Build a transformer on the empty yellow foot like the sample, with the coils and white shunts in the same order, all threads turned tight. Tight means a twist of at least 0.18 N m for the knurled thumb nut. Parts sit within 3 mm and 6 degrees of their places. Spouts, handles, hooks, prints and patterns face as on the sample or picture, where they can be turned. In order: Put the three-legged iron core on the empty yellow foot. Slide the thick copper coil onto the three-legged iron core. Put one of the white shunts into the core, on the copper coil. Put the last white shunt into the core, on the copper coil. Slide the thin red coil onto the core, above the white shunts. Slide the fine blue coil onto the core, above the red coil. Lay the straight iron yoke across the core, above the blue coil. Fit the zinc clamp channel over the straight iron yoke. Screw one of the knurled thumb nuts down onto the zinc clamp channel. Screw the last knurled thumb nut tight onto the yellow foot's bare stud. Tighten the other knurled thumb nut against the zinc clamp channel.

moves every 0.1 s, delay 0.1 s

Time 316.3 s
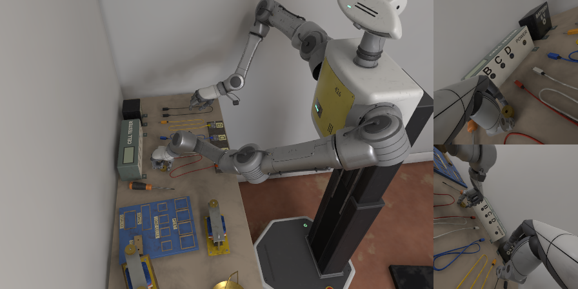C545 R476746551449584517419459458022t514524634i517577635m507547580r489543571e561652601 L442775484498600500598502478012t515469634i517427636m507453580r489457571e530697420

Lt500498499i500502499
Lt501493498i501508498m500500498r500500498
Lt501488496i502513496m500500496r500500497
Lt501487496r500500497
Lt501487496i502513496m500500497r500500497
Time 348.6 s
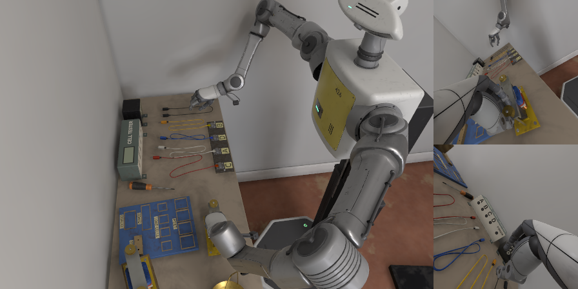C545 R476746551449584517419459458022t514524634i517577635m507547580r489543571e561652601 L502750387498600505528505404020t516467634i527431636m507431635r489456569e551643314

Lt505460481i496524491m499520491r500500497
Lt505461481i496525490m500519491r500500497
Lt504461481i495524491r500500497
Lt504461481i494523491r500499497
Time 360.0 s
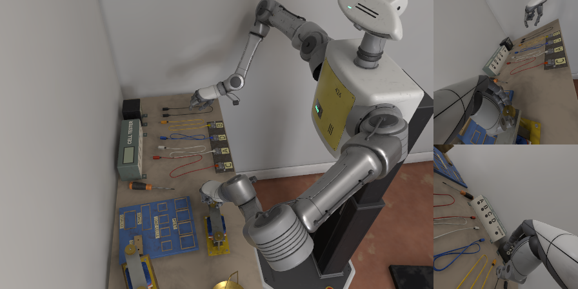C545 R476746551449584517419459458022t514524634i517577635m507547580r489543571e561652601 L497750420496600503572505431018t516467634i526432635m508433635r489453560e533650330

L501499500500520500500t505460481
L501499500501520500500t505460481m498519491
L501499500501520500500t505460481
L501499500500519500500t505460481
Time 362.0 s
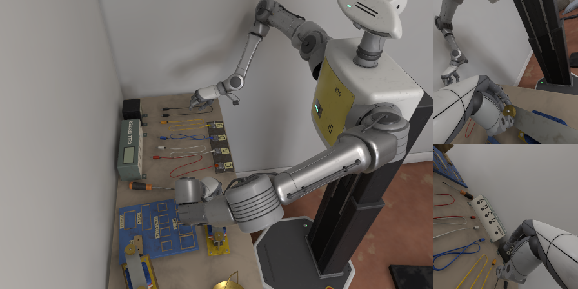C545 R476746551449584517419459458022t514524634i517577635m507547580r489543571e561652601 L496750420503600505443505418018t516467634i526431635m507434635r489453560e520647350

L502498499500518500500t504460481
L502498499500514500500t504460481
L502499499500509500500t504461481
Lt504461481
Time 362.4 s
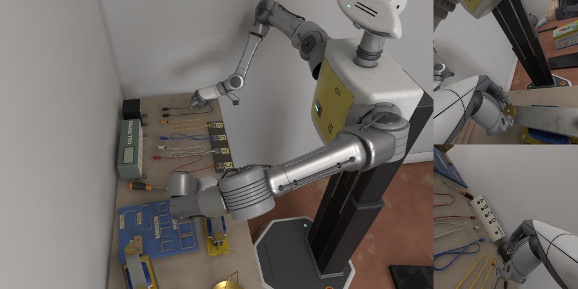C545 R476746551449584517419459458022t514524634i517577635m507547580r489543571e561652601 L496750421504600504426505433018t516467634i526431635m507434635r489453560e517647356

Lt504461481
Lt504461481
Lt503462483i497523491m499515492
L503498498499501500500t501481494i499511497m499507497
Lt500501500i499500500m500501500
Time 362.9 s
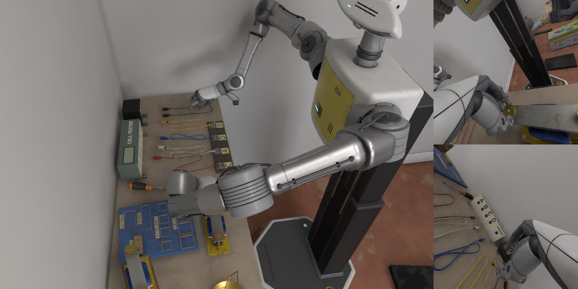C545 R476746551449584517419459458022t514524634i517577635m507547580r489543571e561652601 L496750421504600504425505434018t516466634i526431636m507434635r489453560e517647356

L504498497i500499500m500499500
Lm501499500
Lt500499500i500499500m501499500
Lt500500499i500498500m501499500
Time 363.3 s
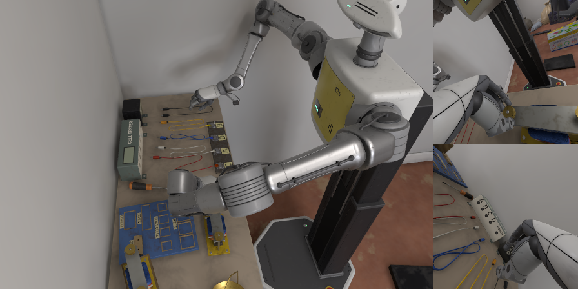C545 R476746551449584517419459458022t514524634i517577635m507547580r489543571e561652601 L497750420504600503424505435023t515470634i526429636m507432635r489453560e517647356

Lt500503499i500495500m500494499r500501501
L501499498500497500500t499507499i500492499m500490499r500502505
L501499499500494500500t499509500i500492500m500487499r500501506
L501499499500489501500t499505501i500496500m500493501r500501506
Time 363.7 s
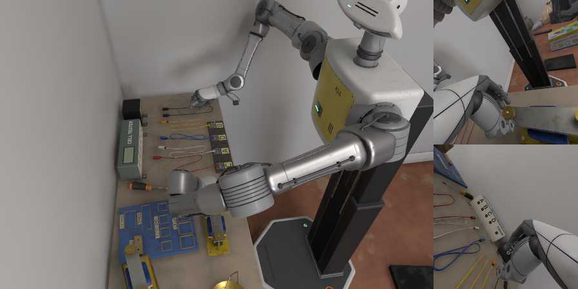C545 R476746551449584517419459458022t514524634i517577635m507547580r489543571e561652601 L497750420504600503427505432038t514476633i526421635m507422635r489455565e518647355

L501499499500484501500m500498501r500501505
L501499499500481500500i500501500r500502504
L501500498500480500500r500501503
L502500498501480500500m500501500
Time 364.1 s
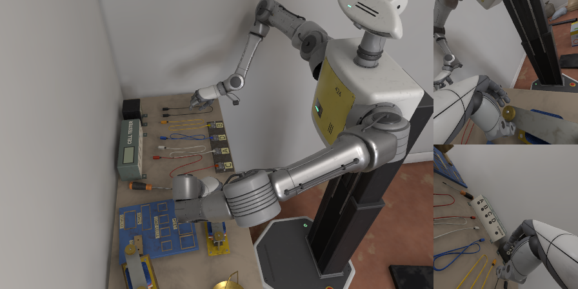C545 R476746551449584517419459458022t514524634i517577635m507547580r489543571e561652601 L497750420503600503446504416042t514478634i526421636m507420635r489457570e521646349

L502499499501480500500
L502499499500480500500
L502499499500480500500
L502499499500480501500
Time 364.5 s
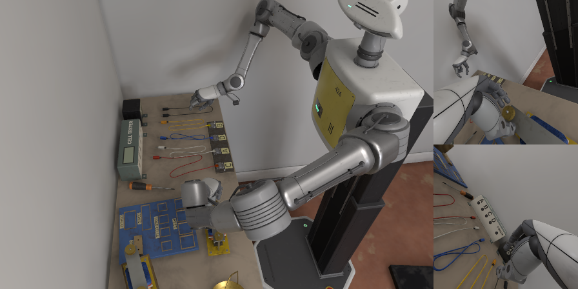C545 R476746551449584517419459458022t514524634i517577635m507547580r489543571e561652601 L497750420502600504473505404041t514478634i526421636m507421635r489457571e525646342

L502499498500480501500
L502499498501480500500
L501499498501480500500
L501499499500481501500
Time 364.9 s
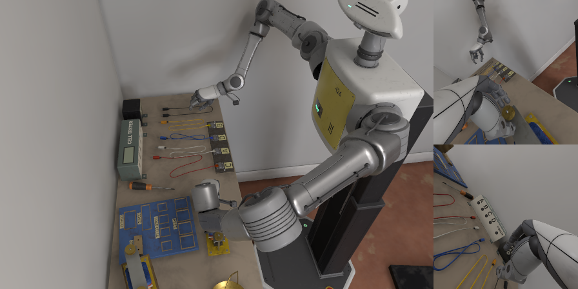C545 R476746551449584517419459458022t514524634i517577635m507547580r489543571e561652601 L497750420501600505503505400041t514478634i526421636m507421635r489457571e529645336

L502500499500481501500
L502500500500480501500
L502499499500480500500
L502499499500480500500
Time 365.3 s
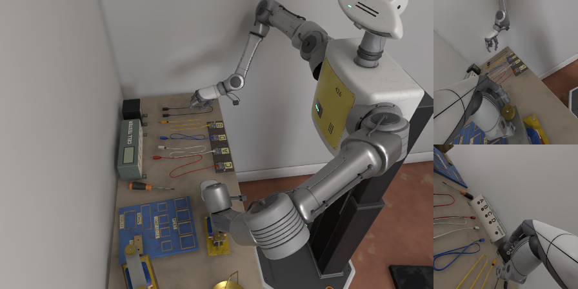C545 R476746551449584517419459458022t514524634i517577635m507547580r489543571e561652601 L497750420499600504531504405041t514478634i526421636m507421635r489457571e531645333

L502499499501481501500
L502499499500481501500
L502499499500480500500
L502499500500480500500
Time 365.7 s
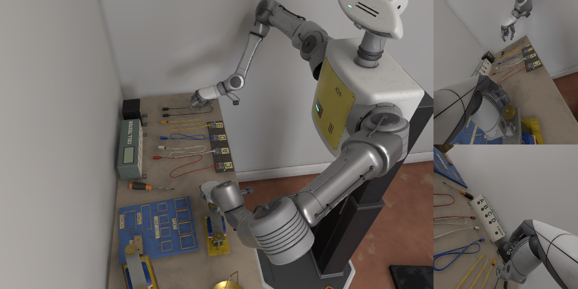C545 R476746551449584517419459458022t514524634i517577635m507547580r489543571e561652601 L498750419498600504557504418041t514478634i526421636m507421635r489457571e533646331

L502500500500480501500
L502499500500481501500
L502499499500481500500
L501499499500480500500
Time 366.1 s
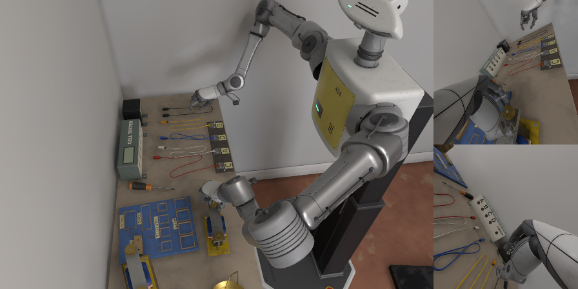C545 R476746551449584517419459458022t514524634i517577635m507547580r489543571e561652601 L498750420497600503578504437041t514478634i526421636m507421635r489457571e533650331

L502500500500480501500
L502500500500483501500
L502500500499487500500e495506506
L501499500499491500500
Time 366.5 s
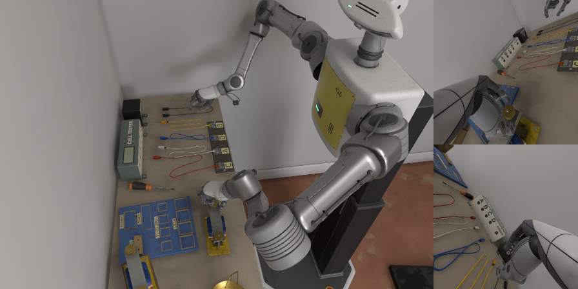C545 R476746551449584517419459458022t514524634i517577635m507547580r489543571e561652601 L498750420496600503591504459041t514478634i526421636m507421635r489457571e532654333

L501499499
hold
hold
Lt500498500i500502500m500502500
Lt501495500i500505500m500505500
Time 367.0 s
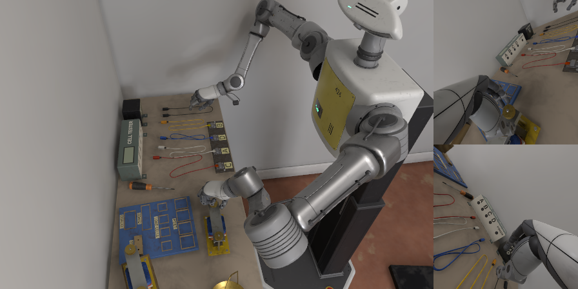C545 R476746551449584517419459458022t514524634i517577635m507547580r489543571e561652601 L498750419496600502592504462041t514478634i526421636m507421635r489457571e531655333

L501499500t501495500i500505500m500505500
Lt501495500i500505500m500505500
Lt501495500i500505500m500505500
Lt501496500i500505500m500505500
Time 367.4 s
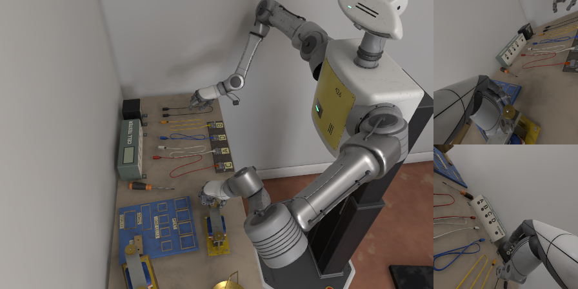C545 R476746551449584517419459458022t514524634i517577635m507547580r489543571e561652601 L498750420496600502592504462029t515472634i526427636m507427635r489457571e531655333

Lt501496500i500501500m500501500
Lt501496500
Lt501496500
Lt501486496i499510498m499509497r500500499
Lt503472489i498519494m499518493r500500497
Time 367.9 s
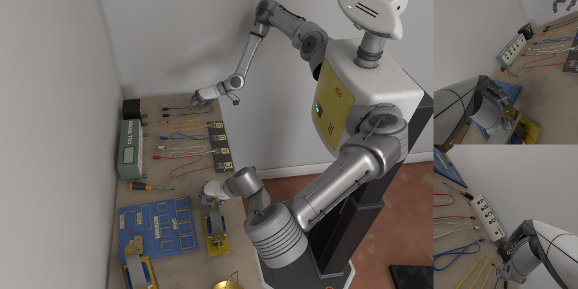C545 R476746551449584517419459458022t514524634i517577635m507547580r489543571e561652601 L498750420496600502592504462023t516467634i526428636m507428636r489457571e531655333

Lt505461480i496525491m499523489
Lt504462481i496523491r500500497
Lt505461481i496523491m499522490r500500497
Lt504461481r500500497
Lt504461481r500500497
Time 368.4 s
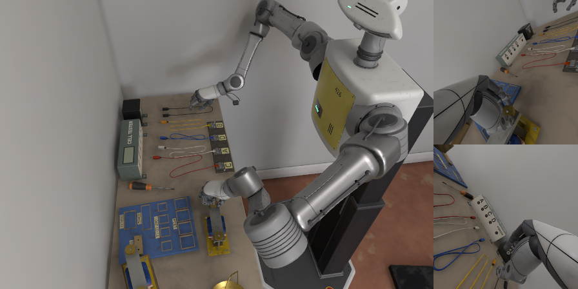C545 R476746551449584517419459458022t514524634i517577635m507547580r489543571e561652601 L498750420496600502592504462019t516465634i526430635m505431635r489456566e531655333

Lt504461481i497524491r500499497
L501499499500501500500t504461481r500499497
L501499499500504500500t504461481r500499497
L501499499501509500500t504461481r500499498
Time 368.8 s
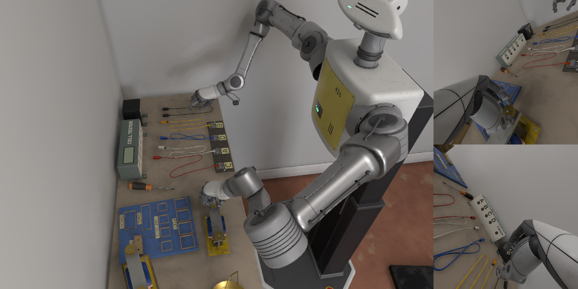C545 R476746551449584517419459458022t514524634i517577635m507547580r489543571e561652601 L498750420496600502592504460018t516466634i528431635m505432635r489455562e532654333

L501499499501514500500t504461481e502490496
L501499499500518500500t504461481m501519491r500498499
L502499500500521500500t504461481
L503499501500521500500t504461481i494524491
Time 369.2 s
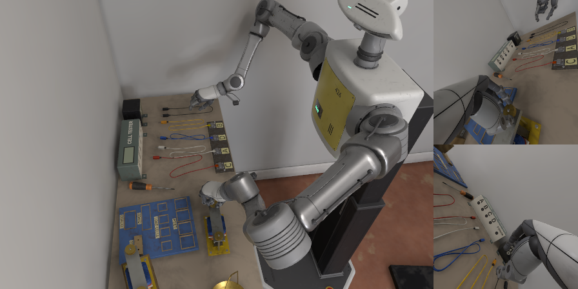C545 R476746551449584517419460458022t514524634i517577635m507547580r489543571e561652601 L497750419496600503580505440017t516465634i528430635m507434635r489453560e533650331

L504499501500521500500t504461481m499517492
L504499501501520500500t504461481m499516492
L504499501501516500500t504462481i496526490
L504499501500511500500t504462481i496526490
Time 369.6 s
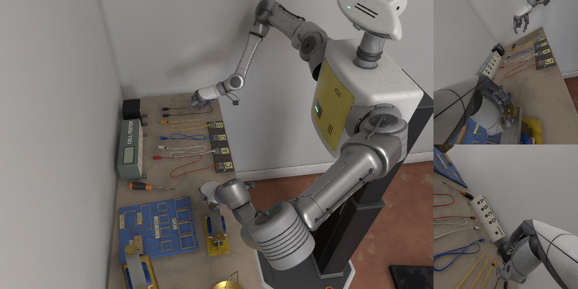C545 R476746551449584517419459458022t514524634i517577635m507547580r489543571e561652601 L497750419497600504562505422017t516465633i527429636m507434634r489453560e534648330

L505499502500508499500t503462481
L505499502500508499500t503462481
L505499501500508499500t503462481
L505499501500509500500t503462482m499515493
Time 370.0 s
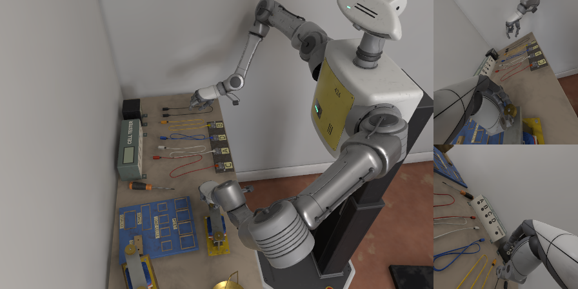C545 R476746551449584517419460458022t514524634i517577635m507547580r489543571e561652601 L496750419497600504554505416017t516465633i527429636m507434634r489453560e533647331

L505499502500514500500t503462482
L505499502500519500500t503462481
L505499501500521499500t503462481
L505499501500521499500t503462481
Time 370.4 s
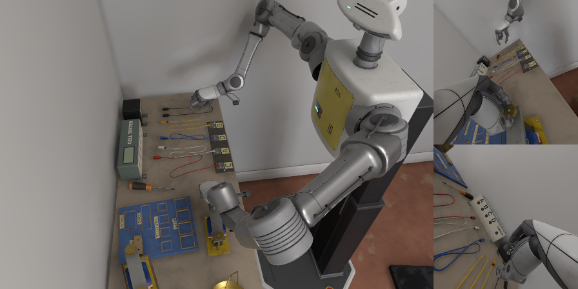C545 R476746551449584517419460458022t514524634i517577635m507547580r489543571e561652601 L496750419498600504535505406017t516465633i526429636m506435635r489453560e532645332

L505499501500516499500t503462481i496527489
L506499501500511500500t503462481
L506499500500509500500t503462481m500514493
L506499500500509499500t503462481
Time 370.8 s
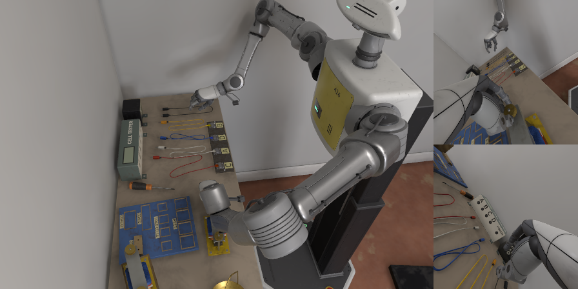C545 R476746551449584517419459458022t514524634i517577635m507547580r489543571e561652601 L496750419499600504519505402016t516465633i526429636m506435635r489453560e530645334

L506499500500508499500t503462481
L506499500500508500500t503462481
L506499500500509500500t503462481
L506499500500509499500t502462481
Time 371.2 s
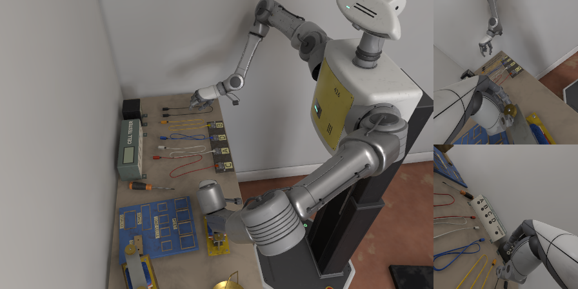C545 R476746551449584517419459458022t514524634i517577635m507547580r489543571e561652601 L496750419499600505509505401016t516465633i527429636m506435635r489453560e529644335

L506499500500509499500t502462481
L506499500500508500500t502462482e496505504
L507499500500508500500t502462482
L507499500500509499500t502462481m500513493
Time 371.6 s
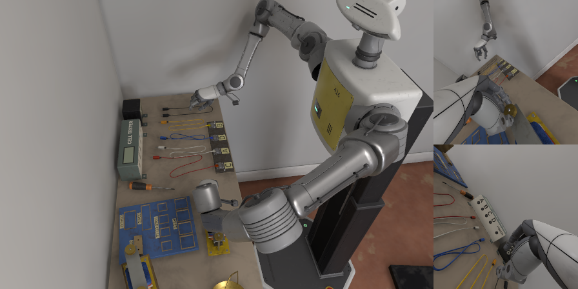C545 R476746551449584517419460458022t514524634i517577635m507547580r489543571e561652601 L496750420500600505500505400016t516465633i527429636m506435635r489453560e529645336

L502499499500499500500t502462481
Lt502462482
Lt502462482m499513494
Lt502463482i495528489
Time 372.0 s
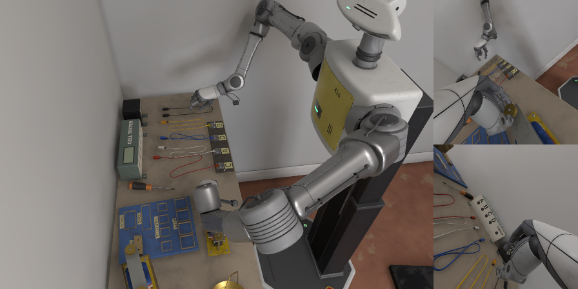C545 R477746551449584517419459458022t514524634i517577635m507547580r489543571e561652601 L496750420499600505502505400016t516465633i527429636m507435635r489453560e529645336

Lt502463482
L503499499t501471487i495521492m500510495
L506499499t500490497i497507498m500503499
L508499500501501500500t500501500i499499500m500499500
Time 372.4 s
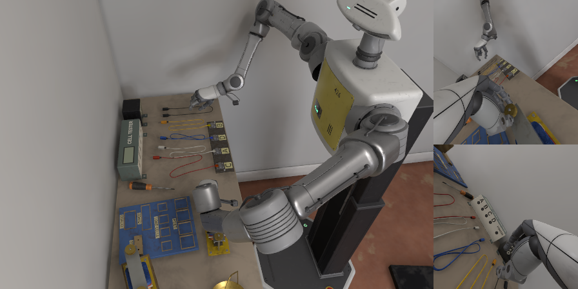C545 R476746551449584517419459458022t514524634i517577635m507547580r489543571e561652601 L496750420499600505502505400017t516465633i527429636m507435635r489453560e529645336

Lm500499500
Li500499500
Lt500499500i500499500m500499500
Lt500501500i500497500m500498500
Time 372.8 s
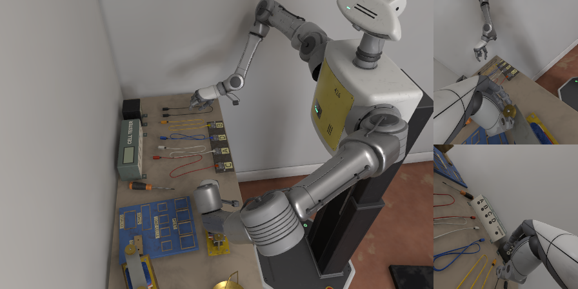C545 R476746551449584517419459458022t514524634i517577635m507547580r489543571e561652601 L497750420499600506501506400022t516468634i527427636m506432635r489453560e529646335

Lt500502499m501498499r500501501
Lt499506499i499496499m501494499r500502504
Lt499509500i499494499m501490499r500503507
R501499499 Lt499507501i499496500m500490500r500502507
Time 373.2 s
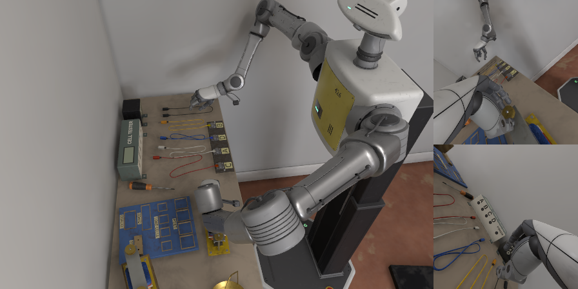C545 R476746551449584517419459458022t514524634i517577635m507547580r489543571e561652601 L497750420500600506501506400034t515474633i527422635m507425634r489455564e529646335

Li499499500m500495501r500501506
Lm500500501r500500504
hold
L501494499
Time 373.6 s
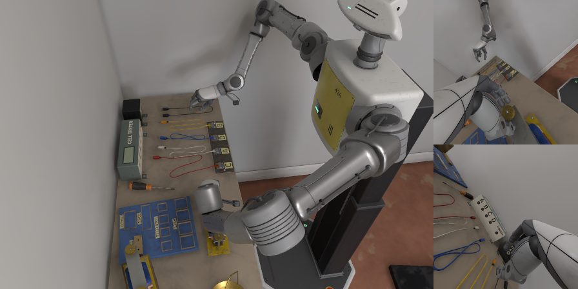C545 R476746551449584517419459458022t514524634i517577635m507547580r489543571e561652601 L497750420500600506501506400040t514477634i526421635m507421635r489456570e529646336

L501488499r500500501
L501485499
L502484498
L504486485500495500500
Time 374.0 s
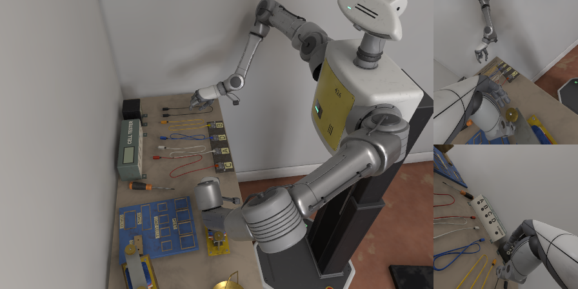C545 R476746551449584517419459458022t514524634i517577635m507547580r489543571e561652601 L497745420500600506501506400040t514477634i526421635m507421635r489456571e529641335

L506488469500490500500
L508493457500486499500
L509497452500484499500
L510500451500484499500
